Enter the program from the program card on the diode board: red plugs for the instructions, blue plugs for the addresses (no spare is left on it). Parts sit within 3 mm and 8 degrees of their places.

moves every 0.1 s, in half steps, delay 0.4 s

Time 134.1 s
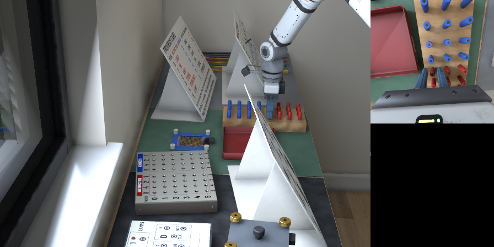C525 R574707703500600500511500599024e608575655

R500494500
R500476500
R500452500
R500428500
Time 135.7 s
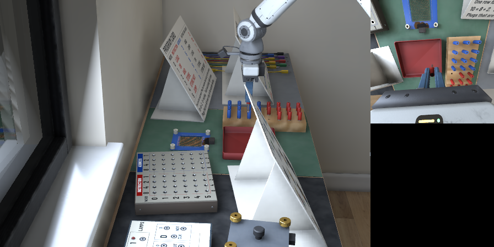C525 R551684681501600500505500600012e604562637

R419496420500492500500
R421496420
R421498420500494502500
R421498418500494502500
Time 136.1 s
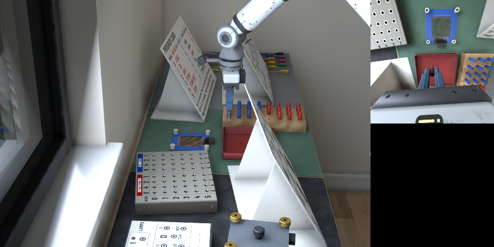C525 R535684665501600500500500600012e596563628

R421498418
R421500416
R423502417
R425504415
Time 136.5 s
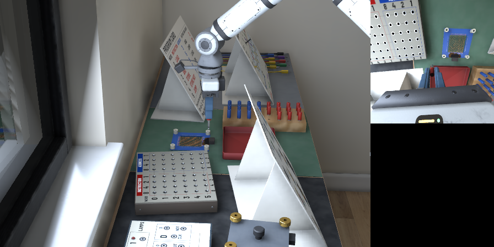C525 R518683649500600501496499600012e587567620

R425504415
R425504415498502500500
R427506417
R434510426
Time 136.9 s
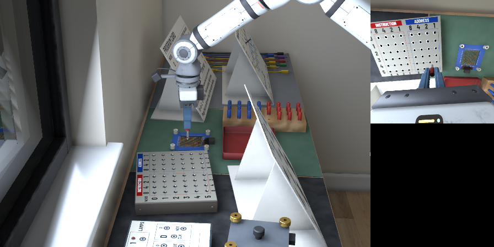C525 R502683632500600501495499600012e579573611

R445514437
R461516455
R477516473
R489510489
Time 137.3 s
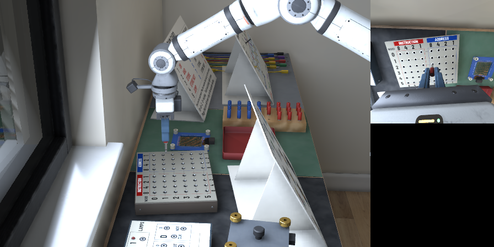C525 R485685613501600500496500600012e569586601

hold
hold
R502500500
R502504500
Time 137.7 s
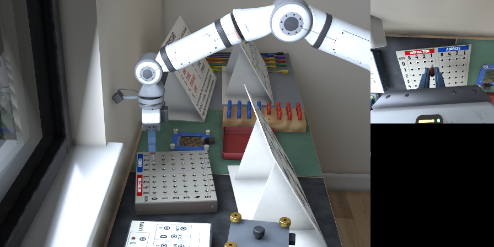C525 R479688606501600500496500600012e565593598

R504526500
R508548501
R506554501
R502542500
R500538500
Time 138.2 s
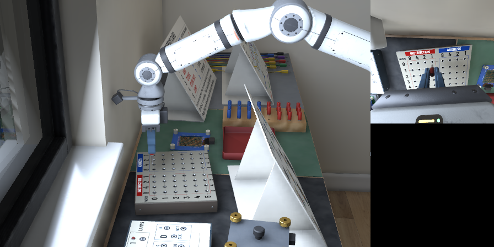C525 R479689606500600500496500600012e565594598

R500542500
R500538500
R500528500
R500514500
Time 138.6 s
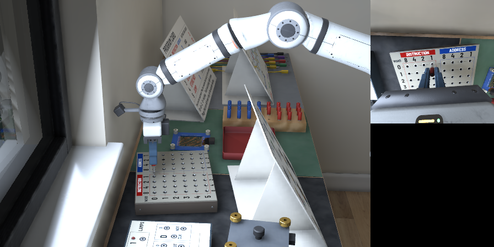C525 R480698606501600500496500600012e563598598

hold
hold
R500504500500500500510
R500504500500500500506
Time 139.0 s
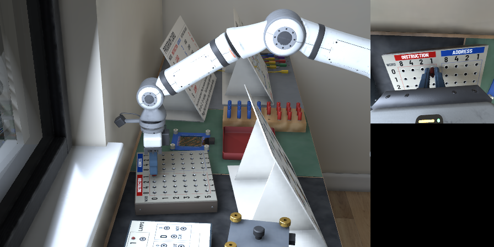C525 R481705606501600500496500600012e562602598

hold
hold
hold
hold
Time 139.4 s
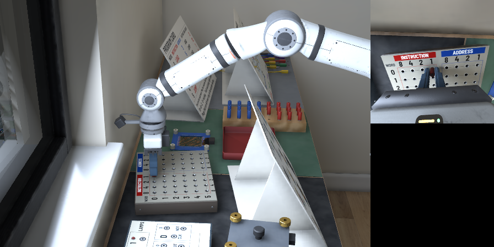C525 R480706606501600500496500600022e562602598

R502490500
R502472500
R500456500
R500452500
R510458515
